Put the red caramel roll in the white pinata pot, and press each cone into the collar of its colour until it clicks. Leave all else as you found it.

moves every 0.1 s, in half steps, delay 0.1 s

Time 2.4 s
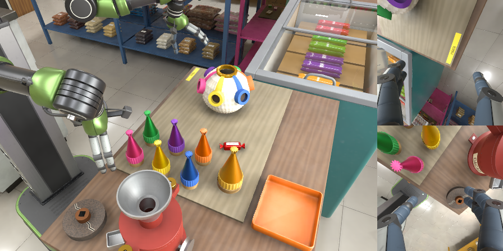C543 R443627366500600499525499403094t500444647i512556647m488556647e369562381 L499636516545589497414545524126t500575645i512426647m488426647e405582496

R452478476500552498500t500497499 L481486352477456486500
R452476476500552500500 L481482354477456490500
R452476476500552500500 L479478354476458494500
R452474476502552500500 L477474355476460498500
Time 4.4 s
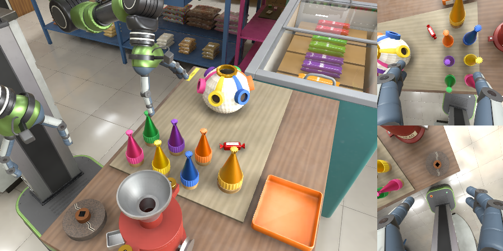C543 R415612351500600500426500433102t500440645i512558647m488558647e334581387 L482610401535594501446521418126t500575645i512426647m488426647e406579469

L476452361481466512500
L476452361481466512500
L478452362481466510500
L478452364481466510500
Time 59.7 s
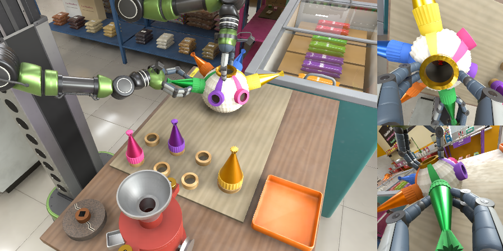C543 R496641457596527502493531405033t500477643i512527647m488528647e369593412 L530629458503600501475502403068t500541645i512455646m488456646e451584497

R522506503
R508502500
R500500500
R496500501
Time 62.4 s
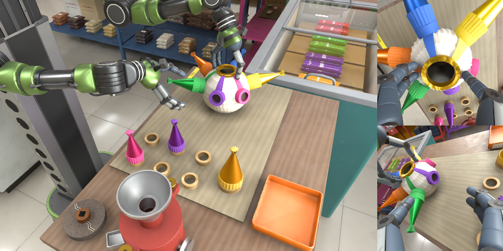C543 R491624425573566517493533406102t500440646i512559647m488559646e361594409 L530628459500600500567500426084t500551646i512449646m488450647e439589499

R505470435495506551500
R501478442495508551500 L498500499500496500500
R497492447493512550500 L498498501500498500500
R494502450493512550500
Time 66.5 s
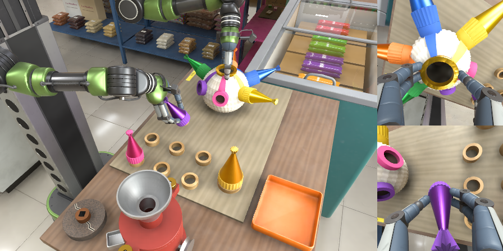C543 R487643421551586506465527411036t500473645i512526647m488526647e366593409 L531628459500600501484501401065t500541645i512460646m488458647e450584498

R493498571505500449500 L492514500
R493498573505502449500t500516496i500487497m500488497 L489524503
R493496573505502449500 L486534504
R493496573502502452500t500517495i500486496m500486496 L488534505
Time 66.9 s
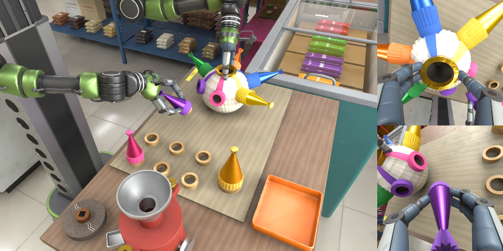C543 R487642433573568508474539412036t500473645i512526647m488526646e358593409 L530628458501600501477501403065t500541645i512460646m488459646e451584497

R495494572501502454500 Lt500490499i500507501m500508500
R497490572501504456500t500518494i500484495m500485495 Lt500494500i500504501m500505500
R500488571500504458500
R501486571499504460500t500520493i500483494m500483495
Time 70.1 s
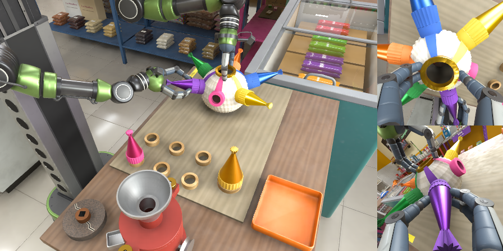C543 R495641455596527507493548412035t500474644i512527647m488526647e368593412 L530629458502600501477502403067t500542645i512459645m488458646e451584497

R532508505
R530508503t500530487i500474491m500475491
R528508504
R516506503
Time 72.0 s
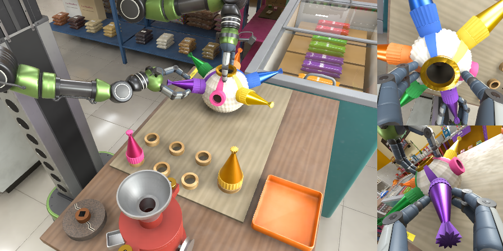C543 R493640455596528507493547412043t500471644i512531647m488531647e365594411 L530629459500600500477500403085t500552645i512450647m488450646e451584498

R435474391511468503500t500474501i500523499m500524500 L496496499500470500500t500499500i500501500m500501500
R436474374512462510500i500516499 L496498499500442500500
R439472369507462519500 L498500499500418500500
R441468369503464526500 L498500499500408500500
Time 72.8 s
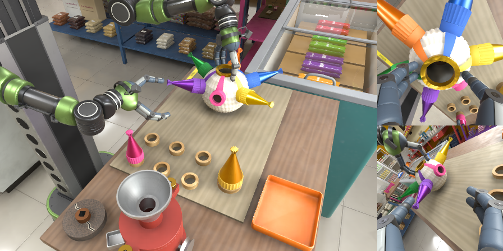C543 R475631421582541539512554417102t500440646i512559647m488559647e352593413 L530628459499600500540500408085t500552645i512450647m488450646e442588499

R469462415484494547500 L498498499499432498500
R473466425482498547500
R476472434480502546500 L498498499
R477478443480504546500 L498500499500496500500
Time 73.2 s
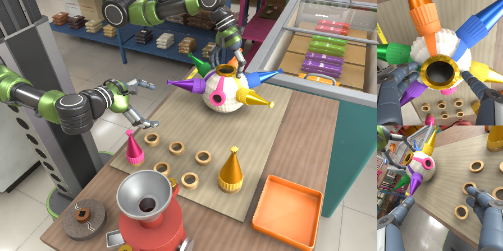C543 R469625407567563539503550413102t500440646i512559646m488559647e357593412 L530628459500600500574500432085t500552645i512450647m488450646e437589499

R477486451480508546500
R477492460480512546500
R475498465480514546500 L498498501
R475502472480516546500
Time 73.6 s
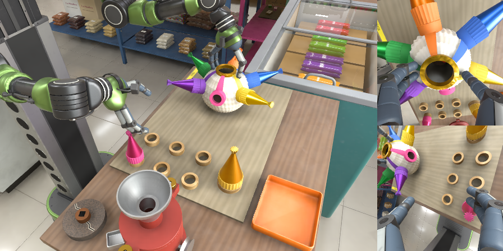C543 R465623398550582529489539409102t500440646i512559646m488559647e361594410 L530628459500600500575500434085t500552645i512450647m488450646e437589499

R472508475480516546500
R473510479480518544500
R472514481480518544500
R473516486481520542500
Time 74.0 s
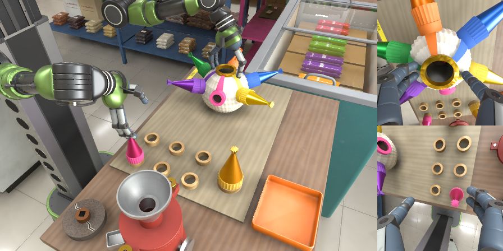C543 R461625393529594516473524407102t500440646i512559646m488559647e365594408 L530628459500600500575500434085t500552645i512450647m488450646e437589499

R472516488481520542500
R476514489482520540500
R481510492487514529500
hold
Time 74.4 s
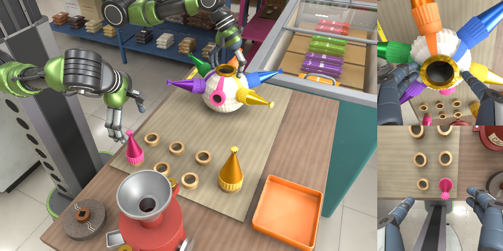C543 R456627391507600504459506409102t500440646i512559646m488559647e368593406 L530628459500600500575500434085t500552645i512450647m488450646e437589499

R494502500496504505500
hold
hold
hold
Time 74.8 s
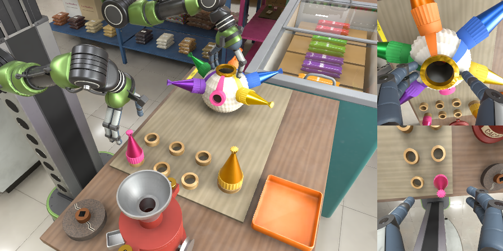C543 R455628390500600500455500411102t500440646i512559646m488559647e369593406 L530628459500600500575500434085t500552645i512450647m488450646e437589499

R500544500t500508500i500491500m500492500 Lt500491500i500508500m500509500
R501588498t500512500i500488500m500489500 Lt500487500i500512500m500513500
R501618498t500512500i500488500m500489500 Lt500487500i500512500m500512500
R499620498t500512500i500488500m500489500 Lt500499500i500501500m500501500
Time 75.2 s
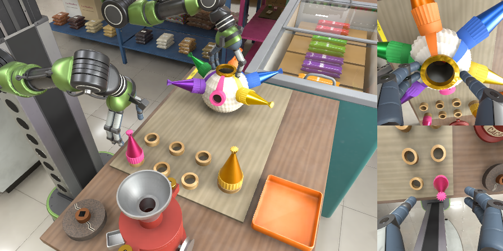C543 R455633390500600500455500411089t500446646i512552646m488553647e368593407 L530628459500600500575500434072t500545645i512455647m488456646e437589499

R498600499t500512500i500488500m500488500 Lt500497500i500502500m500502500
R498576501t500512500i500488500m500488500 Lt500495500i500502500
R498548501t500512500i500488500m500488500 Lt500493500i500504500m500504500
R498528501t500512500i500488500m500488500
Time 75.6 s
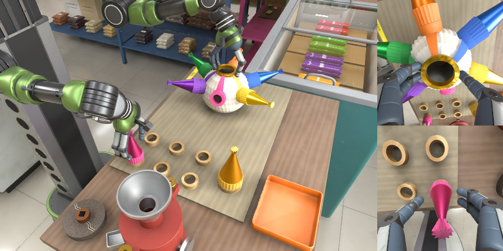C543 R455650390500600500455500411061t500461646i512538646m488540647e367593407 L530628459500600500575500434069t500544645i512457647m488458646e437589499

Rt500512500i500488500m500488500 Li500505500m500505500
Rt500511500i500489500m500488500 Lt500493500
R498496501t500505498i500497499m500497499 L495498503t500491499i500506499
R498488501 Lt500490499m500506500
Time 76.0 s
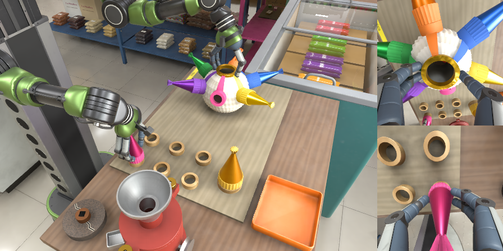C543 R455654390500600500455500411041t500471646i512528647m488530647e367593407 L530628459500600500575500434068t500544646i512458647m488459647e437589499

R498468501 L498496501t500489499i500506500
R498448501501498498500t500507499i500495499m500494499 L498494501500504500500t500489499i500506500m500507499
R500446506506496487500i500494499m500494499 L498494501500524500500t500488499i500507500m500508499
R501458511510494474500t500507499m500493499 L498494501500548500500
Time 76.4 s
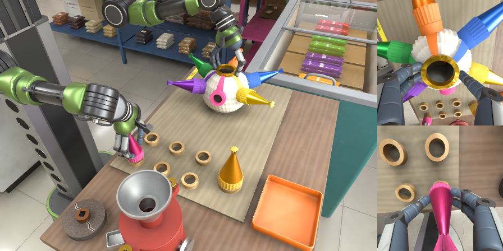C543 R455650390500600500455500411038t500473645i512528646m488529646e367593407 L530628459500600500574500433067t500542645i512459647m488459647e437589499

R503474518516492461500t500507498i500494499m500493499 L498496501500568500500
R508484523516492455500t500508498i500493499m500492499 L498496501498578499500
R513492527517492451500t500509497m500492498 L500496500498582499500
R516496530517492451500t500510497i500492498m500491498 L502494499498584499500
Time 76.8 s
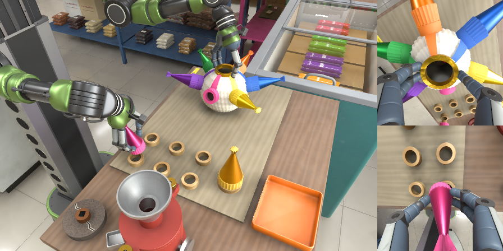C543 R456645392517598507460514409037t500474645i512527646m488528647e361594409 L530628459499600501551501414066t500541646i512458647m488458647e440589499

R517498532517492451500t500511497i500491498m500490498 L502494499498584499500
R516500536515494450500 L501496498498584499500
R516502543515496450500t500512497i500489497m500489497 L498496499498584499500
R519502548513498450500 L497496497498580499500
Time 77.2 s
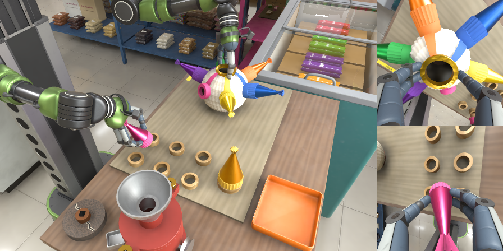C543 R460644398542589517470531410036t500474645i512526646m488528647e355593413 L530628459500600501508501400066t500541646i512458647m488458647e446586499

R523504557513498450500t500514496i500488497m500487497 L499496498498558499500i500508499m500510499
R527504562511500449500 L502496494
R531506572509502448500t500516495i500487496m500486496 L499504496
R535508579509504448500 L497514497
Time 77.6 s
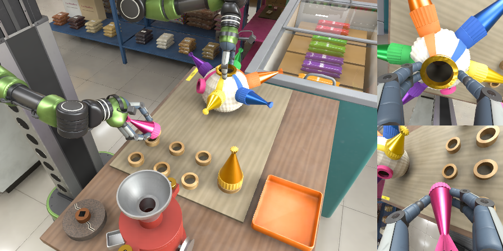C543 R464644406564573523482544412035t500474645i512526646m488527647e350593415 L530628459500600501474501404065t500541646i512458647m488458647e452584497

R539508591507508450500t500517495i500485496m500485496 L491524502
R544506603504512451500t500518494 L489532503
R551502616501514454500t500519493i500484495m500484495 L488534505
R555496623498516460500 L490534505499500504500t500492499i500505500m500506500
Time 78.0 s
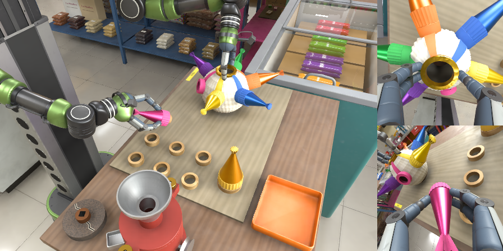C543 R471645420583551523492551415035t500475645i512526646m488527647e347592413 L530628458502600501472501404066t500542645i512459646m488459646e452583497

R557488630494518465500t500520493i500483495m500482495 Lt500496500i500503501m500504501
R558480634492518470500t500520493i500482494
R557472636490518476500t500521492i500481494m500481494
R553470629491516483500
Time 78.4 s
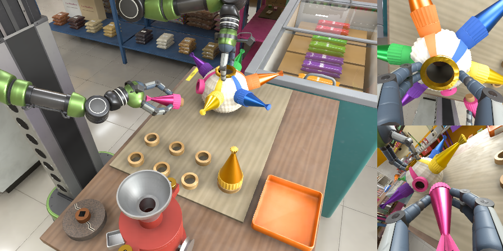C543 R480643439594533514495551414034t500475644i512526646m488527647e352593408 L530629458502600501471502404067t500542645i512458645m488458646e451584497

R536476594493512489500t500523492i500480494m500480494
R521486556t500523491i500479493m500479493
hold
Rt500525490i500478492m500478492
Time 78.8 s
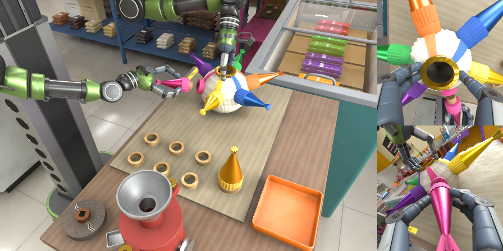C543 R487639455596526505492548413034t500475644i512526646m488527647e360594409 L530629458502600501471502404068t500542645i512458646m488457646e451584497

hold
R502500501500498500500t500526490i500476492m500476492
Rt500527489i500476491
hold
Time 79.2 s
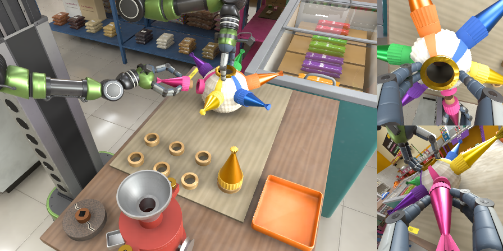C543 R487638456597525505492548412034t500475644i512526646m488527646e361594409 L530629458502600501471502404068t500542645i512458646m488457646e451584497

Rt500528488i500474490m500474491
hold
R504498499499500504500
R514498494499500510500
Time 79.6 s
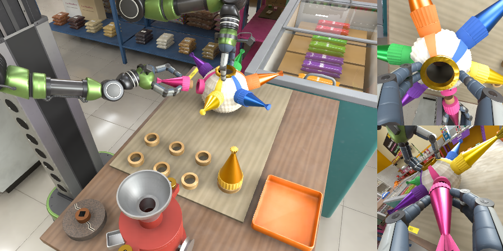C543 R487639456597526506492548412034t500475644i512526647m488527647e361594409 L530629458502600501471502404068t500542645i512458646m488457646e451584497

R521500492498500512500
R525500493
R520504496
R516504501
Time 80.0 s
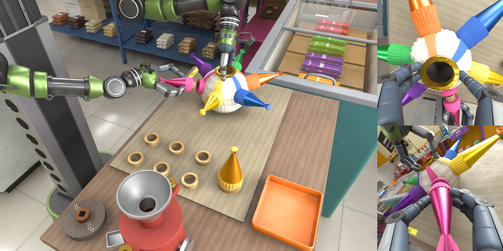C543 R490638455595530505490547412035t500475644i512526647m488528647e362594409 L530629458502600501471502404068t500542645i512458646m488457646e451584497

R514504502
R516504503
R520504502
R524506503
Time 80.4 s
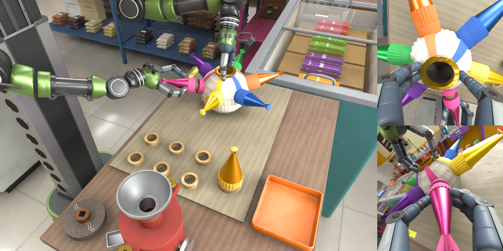C543 R492639455595531505490547412035t500475644i512526647m488528647e364594410 L530629458502600501471502404068t500542645i512458646m488457646e451584497

R528508504
R530508503
R530508503
R529508502
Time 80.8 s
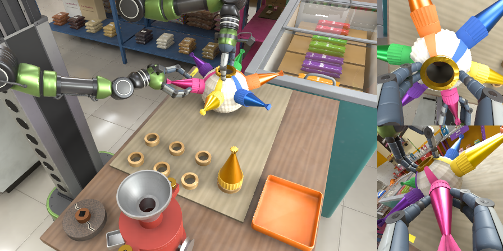C543 R496640456595531505490547412034t500476644i512527646m488528647e368593412 L530629458502600501471502404068t500542645i512458646m488457646e451584497

R530508503t500529487i500475491m500474491
R529508502
R522506503
R510502503
R501500502
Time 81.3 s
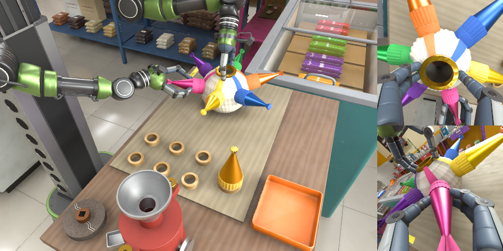C543 R496640455595531506490547412033t500477643i512526646m488527646e369593412 L530629458503600501471502404068t500541645i512456646m488456646e452583497

R498500501
R496498501
hold
Rt500523491i500479493m500479493
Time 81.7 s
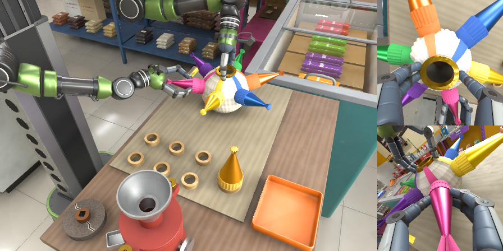C543 R496640455595531505490547412033t500477643i512526646m488527646e368593412 L530629458502600501471502404068t500542645i512457646m488457646e451584497

Rt500522492i500480494m500480494
Rt500525490i500478493m500477493
Rt500528487i500475491m500475491
Rt500527488i500476492m500476492 L493526504i500504501m500505500
Rt500513496i500489497m500488497 L494520505t500501501i500499501m500499501
R499500502t500483504i500516502m500515502 L497512503t500513501i500488501m500488501
R498500501t500462502i500535500m500531500 L497504503t500520501i500482501m500481501
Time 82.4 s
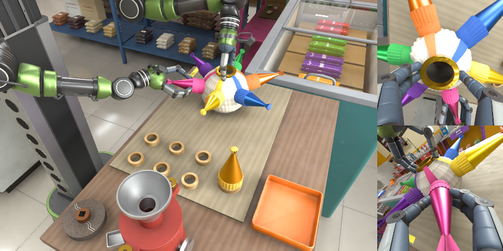C543 R496640455595531505490547412033t500477644i512526647m488528646e368593412 L530629458502600501471501404071t500543645i512456646m488456646e451584497

R494498500t500458500i500539499m500535499 L499494502t500520500i500482500m500482500
R477492499t500466497i500525498m500525498 L499488502t500515498i500486499m500486498
R457484496498500499500t500487498 Lt500505499i500495499m500495499
R455476489488498490500t500498500m500504500 Lm500499500
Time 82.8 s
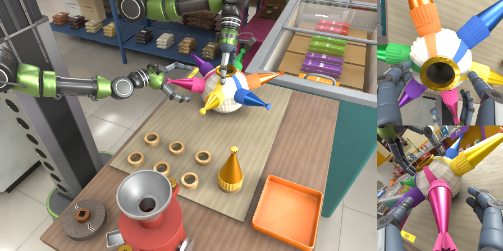C543 R495640456595531505490547412110t500435645i512562647m488561647e367594411 L530629459500600500472500404113t500566645i512436646m488436646e452584497

R466468481477494479500m500501500 L494492498t500498500i500502500m500502500
R485464474467492469500 L496476499
R499462470462492466500 L500458500498498499500
R507462469461492463500 L512448508493484502500
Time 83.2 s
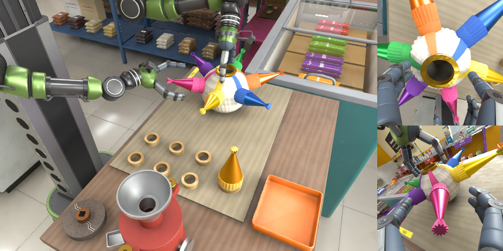C543 R490635453598521505497536407111t500435645i512563647m488563647e360594409 L530627459500600500472500404111t500564645i512437646m488437646e452584497

R511462470461492463500 L523448520488470505500
R515464471461492463500 L534452531485458508500
R517464472460492465500 L543458538483454507500
R519466470460492465500 L550462542481452507500
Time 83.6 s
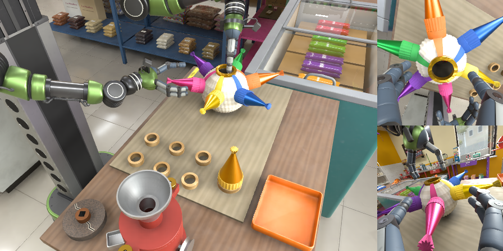C543 R492628448600503507506515401111t500435645i512563647m488563647e360594409 L534619461498600494487494401110t500564645i512437646m488437646e454583499

R522468469460490465500 L554464543482452505500
R522474467463490464500 L554468543482450505500
R524478468463490464500 L554470543482450505500
R522484469463490464500 L552472543482450505500
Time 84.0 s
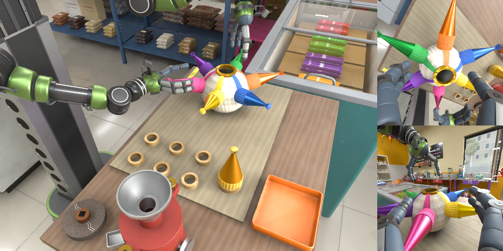C543 R496623443598485513512492401111t500435645i512563647m488563647e364594410 L543613468497599483514484402110t500564645i512437646m488437646e457581503

R519490472460490465500 L552472543482452505500
R514498475460490465500 L550474542482452505500
R507500477460490465500 L547476539482454505500
R503504478460490467500 L531482528486466504500
